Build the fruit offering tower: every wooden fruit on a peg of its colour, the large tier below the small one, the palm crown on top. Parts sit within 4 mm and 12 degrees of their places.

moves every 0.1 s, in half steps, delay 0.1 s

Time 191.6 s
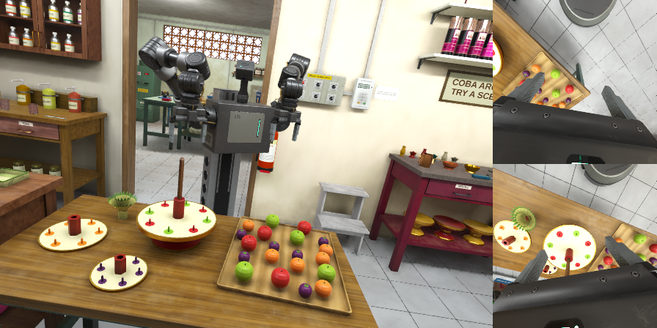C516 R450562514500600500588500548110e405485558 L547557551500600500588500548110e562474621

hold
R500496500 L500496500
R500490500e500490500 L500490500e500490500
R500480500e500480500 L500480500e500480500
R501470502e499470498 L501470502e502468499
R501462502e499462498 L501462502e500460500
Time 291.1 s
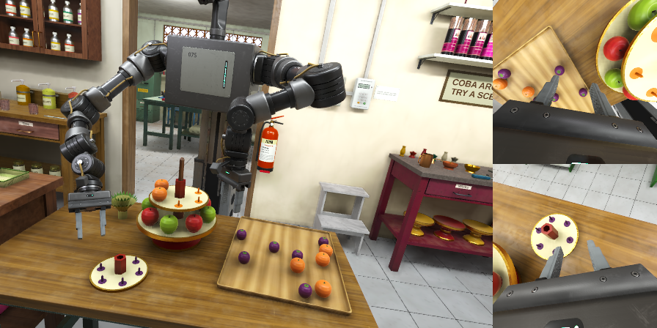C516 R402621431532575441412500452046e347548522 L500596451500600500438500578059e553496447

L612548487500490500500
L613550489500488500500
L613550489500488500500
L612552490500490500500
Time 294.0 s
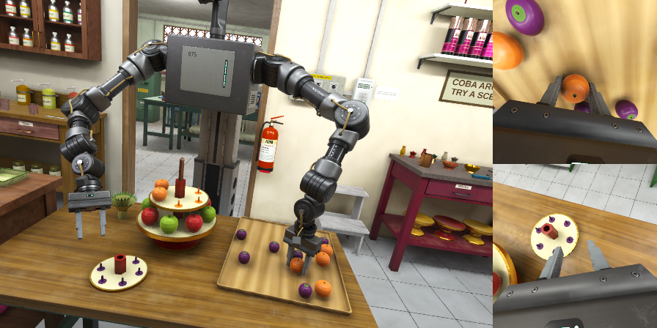C516 R402621431532575441412500452046e347548522 L557640445500600500425500566047e583518468

L498476501500500500490
L493452504500500500490
L470434514
L444428526
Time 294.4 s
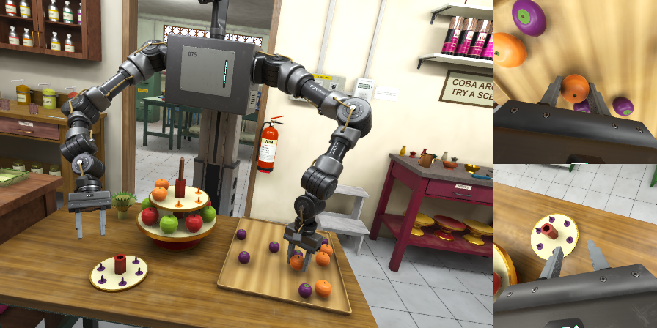C516 R402621431532575441412500452046e347548522 L557636445500600500425500566047e585515468

L422430534e494468484
L411434541e481472474
L405442543502498499500
L401446544
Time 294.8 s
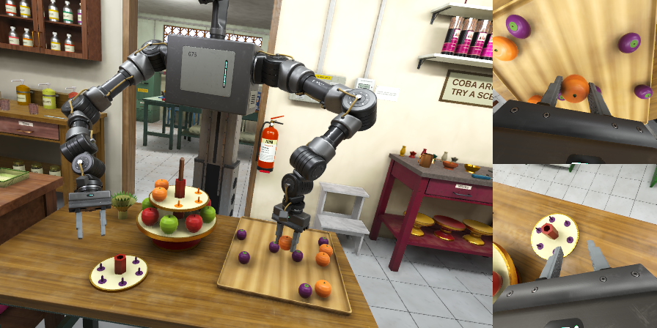C516 R402620431532574441412500452046e347548522 L546624450500600499425500566047e585509466

L401450544
L402452545
L402452545501498502500
L401454544
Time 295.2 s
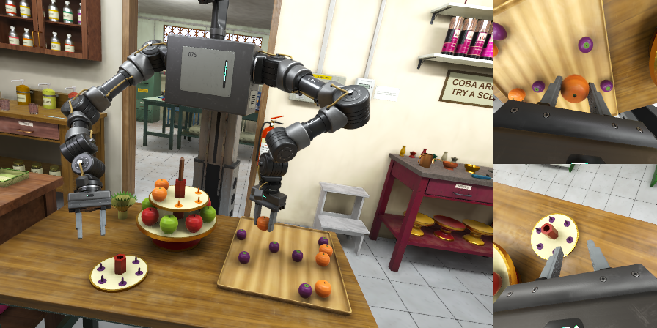C516 R402621431532575441412500452046e347548522 L527613459500600500424501565047e575507459

L400454545e392488449
L398456546
L400456545
L398458546500498500500
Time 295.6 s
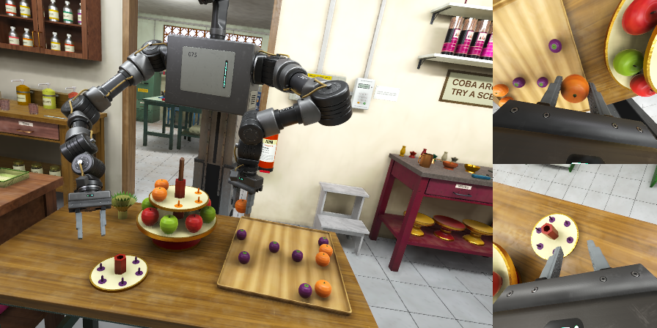C516 R402621431532575441412500452046e347548522 L505603469500600500424500565047e556506449

L398458546e351464471
L398458546500498500500e347452480
L398458546502498499500
L398462549e357458507
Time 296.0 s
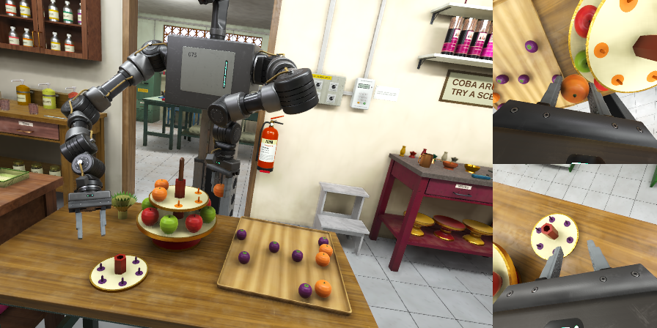C516 R402621431532575441412500452046e347548522 L485594478500600499423500564047e528500443

L398466549e359450516
L398470546500498500500
L401486547
L408502543
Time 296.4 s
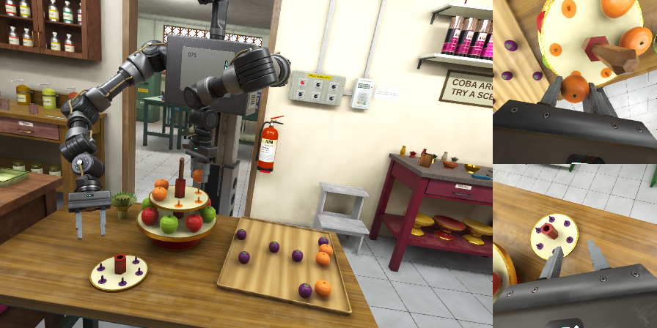C516 R402621431532575441412500452046e347548522 L468588486500600500423500564047e501491446

L432524534
L457534520
L482528510
hold
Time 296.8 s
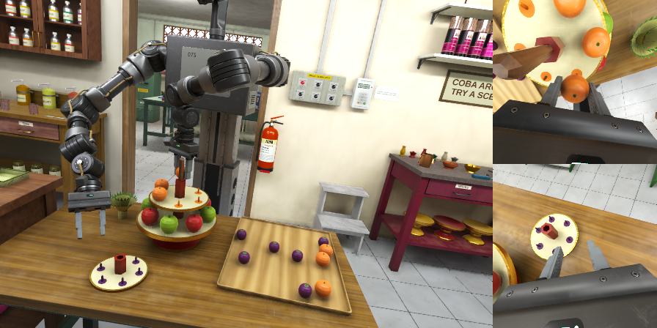C516 R402621431532574441412500452046e347548522 L451591494501600500422501563047e486496452

hold
hold
hold
L500518500
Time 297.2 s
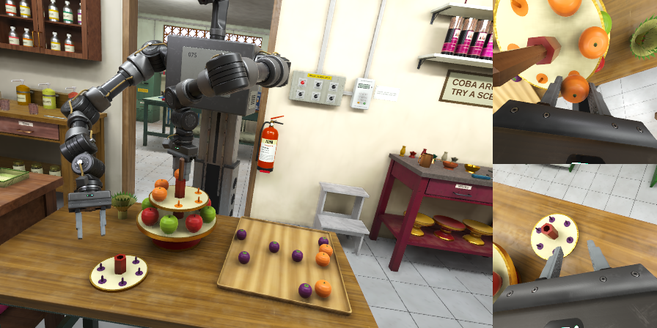C516 R402620431532575441412500452046e347548522 L450592494500600500422500563047e485497453

L500536500
L503544500
L500534500498500501500
L500520500
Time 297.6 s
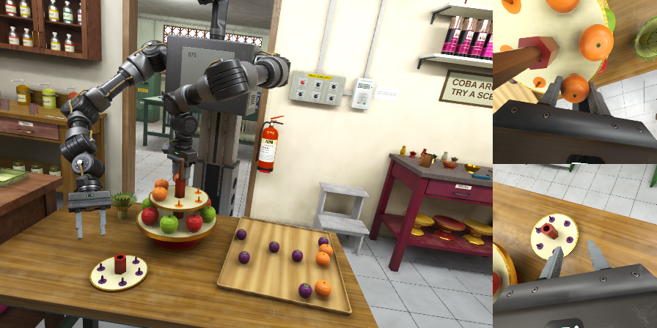C516 R402621431532575441412500452046e347548522 L450598494501600500422500563047e485501453

hold
hold
L501500502
hold
L501500502500500500512
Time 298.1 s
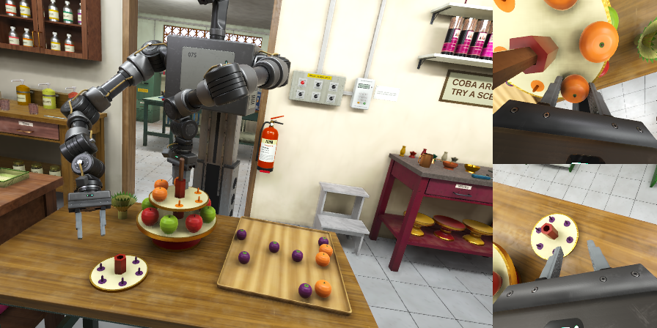C516 R402621431532575441412500452046e347548522 L450600494500600500422500563047e485504453

hold
hold
hold
L500486500
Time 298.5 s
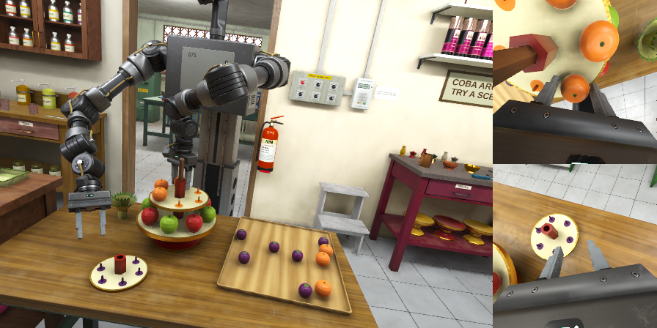C516 R402621431532574441412500452046e347548522 L450600494500600499422500563059e485504453

L500464500
L508440494e505446491
L526426484e525428479
Re497494497 L552436469
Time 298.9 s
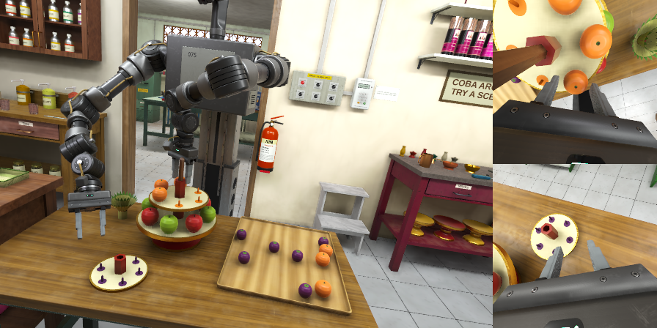C516 R402620431532574441412500452046e347548522 L451592494500600499422500563059e485498453

L581466453
L596492440
L603512437502498499500
L603520439
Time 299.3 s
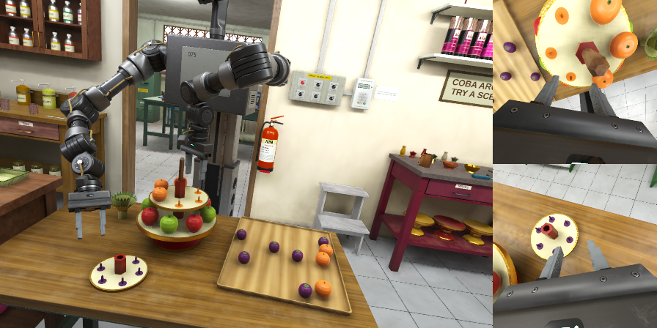C516 R402620431532574441412500452046e347547522 L464586486500600499422500563059e501490446

L600526442
L597528442
L600530439500498500500e634510505
L600532439
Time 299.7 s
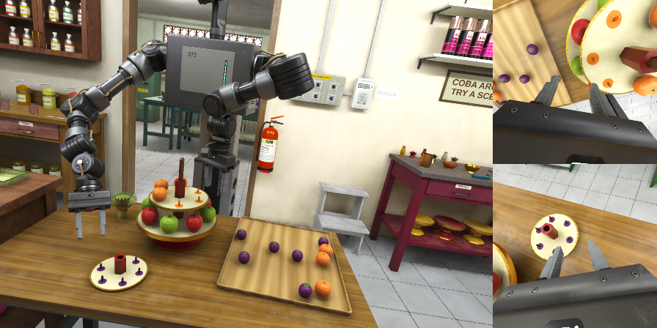C516 R402621431532574441412500452046e347547522 L486591472500600500422500562059e527493443

L600532439
L599532440
L596532443
L599532440
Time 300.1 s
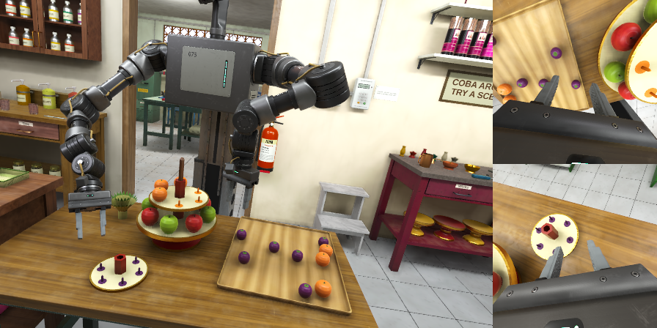C516 R402621431532575441412500452046e347547522 L506597461500600501421500562059e552495446

L599532440498498501500e587502539
L596532440e582508541
L598532439e577520545
L599534440500498500500
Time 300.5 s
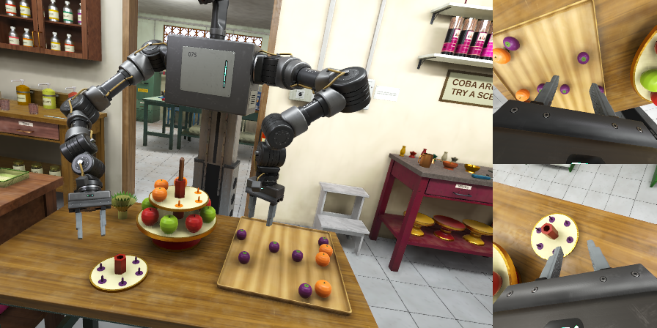C516 R402621431532575441412500452046e347547522 L525604449500600500421500561059e571496454

L599534440
L597532442
L596532443
L597534442
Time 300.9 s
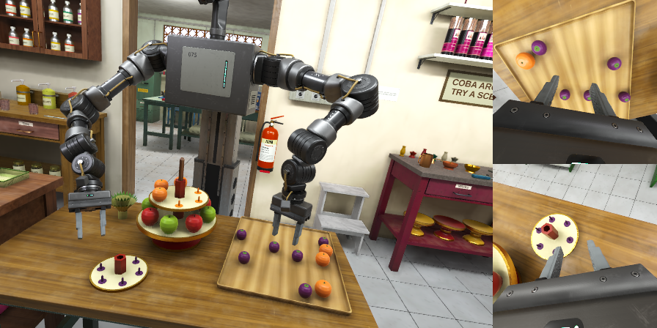C516 R402620431532575441412500452046e347547522 L542610439500600501420499560059e582499461

L597538442499498498500
L593544443e498534507
L586550446
L571556456
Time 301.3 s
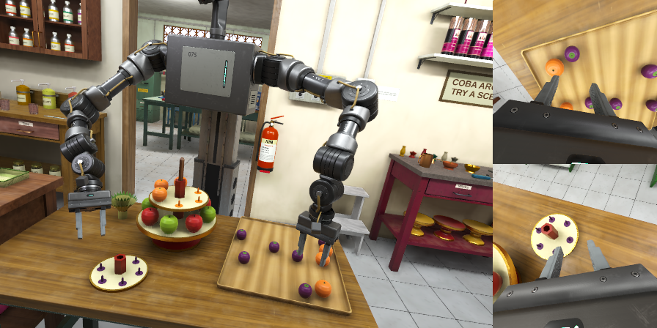C516 R402620431532574441412500452046e347547522 L561617427500600500420500560059e584503464

L550560469
L526546484
L510526494
L502506499
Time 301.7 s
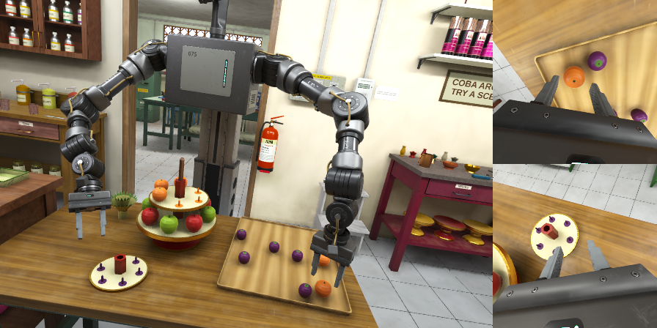C516 R402621431532575441412500452046e347547522 L572628421500600501420500560059e578512462

hold
hold
L500524500
L500546500
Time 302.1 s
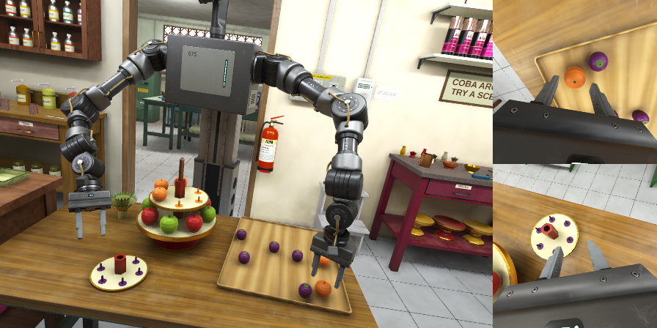C516 R402620431532574441412500452046e347547522 L572629420500600500420500560059e578513462

L498558501
L500548500
L500530500
hold
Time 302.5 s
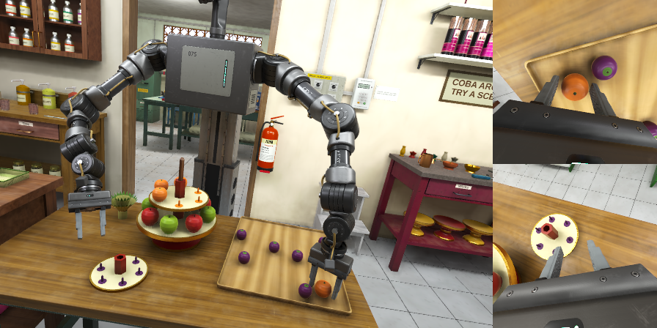C516 R402621431532575441412500452046e347547522 L572639420500600500420500560059e572521462

hold
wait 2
L500500500500500500460
L500500500500500500460
L500500500500500500460
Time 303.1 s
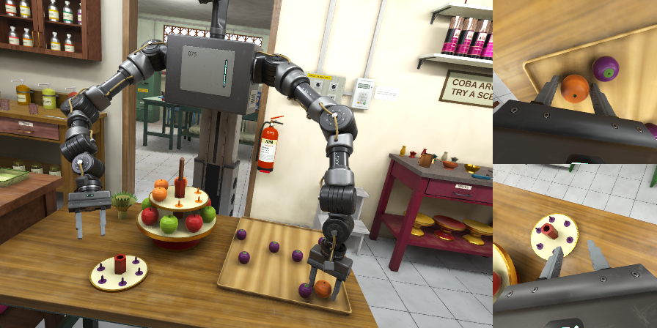C516 R402621431532575441412500452046e347547522 L572640420500600500420500560059e571523462

L500500500500500500460
L500500500500500500490
L500500500500500500490
L500496500500500500490
L498474501
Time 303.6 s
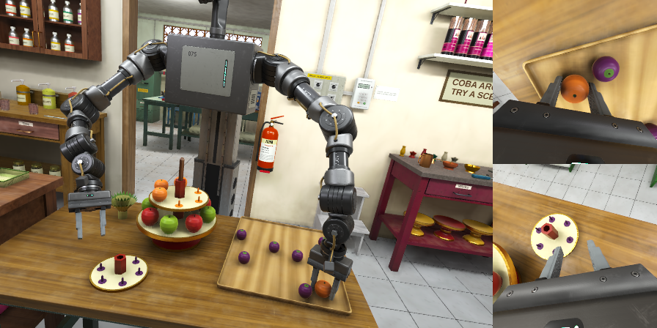C516 R402621431532574441412500452046e347547522 L572640420500600500420500560048e571523462

L493450501
L469430510
L443424519
L419424528
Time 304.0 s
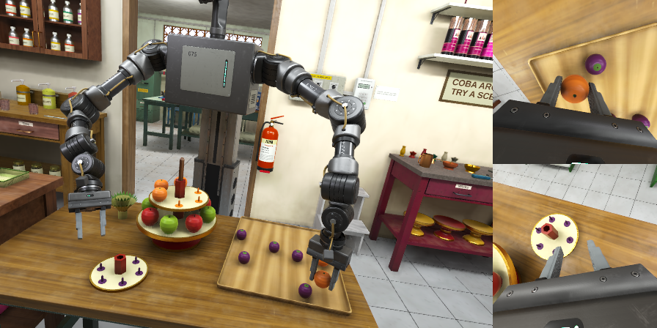C516 R402621431532575441412500452046e347547522 L570632421500600500420500559048e577516462

L406432532
L398440534e497464487
L395446533e485470482
L396450535e475476477
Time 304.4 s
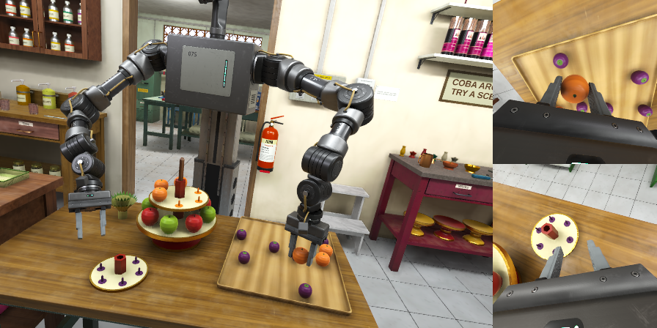C516 R402621431532574441412500452046e347547522 L550617427500600500420501560048e580506462

L395452533
L392452536
L391454534
L392456536
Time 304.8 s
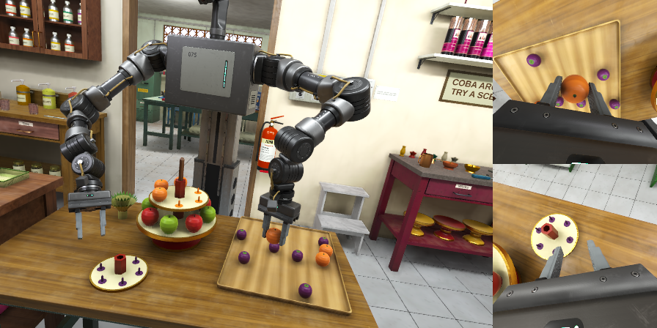C516 R402621431532575441412500452046e347547522 L532609433500600500420500560048e575502457

L392458536
L393458535e426486465
L392460536e415482464
L392460536
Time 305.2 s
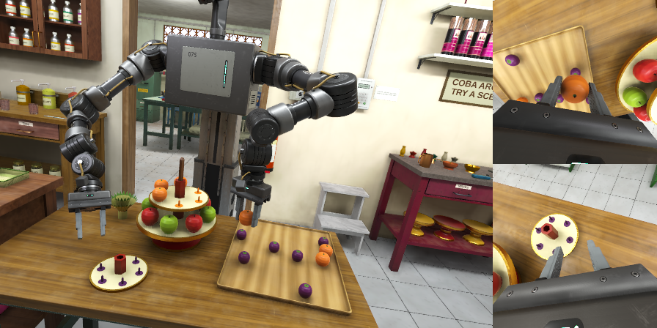C516 R402620431532575441412500452046e347547522 L509599441500600500420500559048e562500450

L390462537
L389460536
L389462536
L387466537e388472485
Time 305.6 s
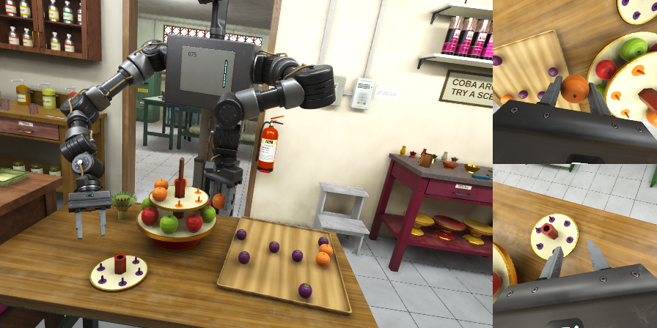C516 R402621431532575441412500452046e347547522 L487591448500600500420500559048e544497445

L392472536e383464491
L393484535e382478500
L399502532e396498507
L424524525
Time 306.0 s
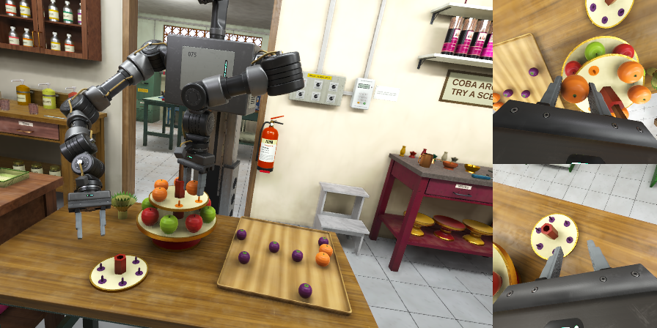C516 R402620431532574441412500452046e347547522 L466587455501600500420501559048e521492443

L453536516
L481528505
hold
hold
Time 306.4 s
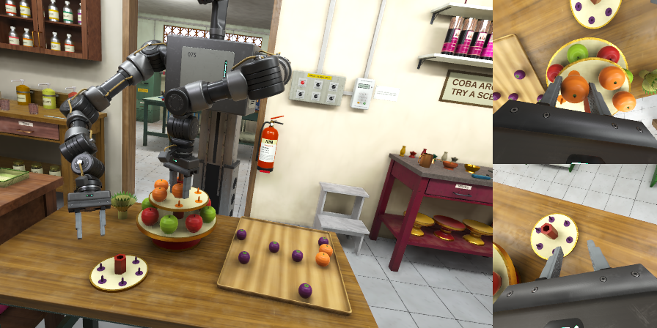C516 R402621431532575441412500452046e347547522 L457592458500600500420500559048e509496445

L501498502
hold
L498508501
L500526500
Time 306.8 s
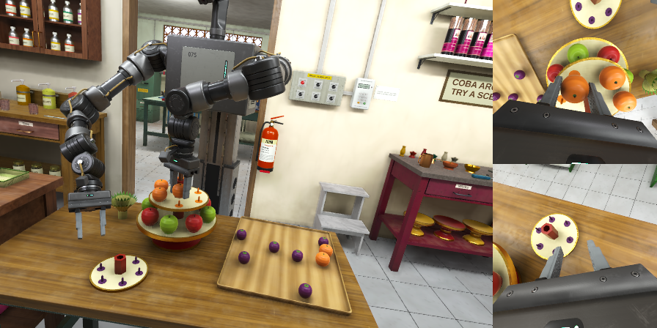C516 R402621431532574441412500452046e347547522 L457592458500600500420500559048e509496445

L500540500
L502538499
L500528500
hold
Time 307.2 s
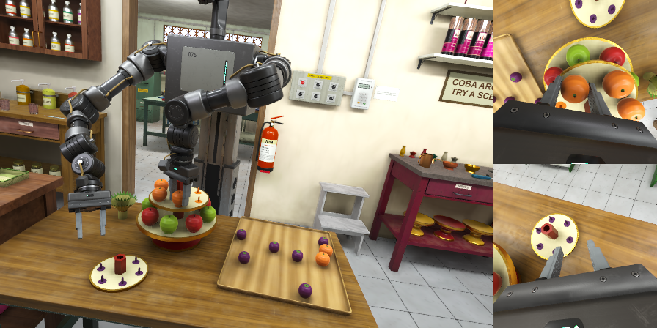C516 R402621431532575441412500452046e347547522 L457599458500600500420500560048e509501445

hold
hold
hold
L501500502500500500512
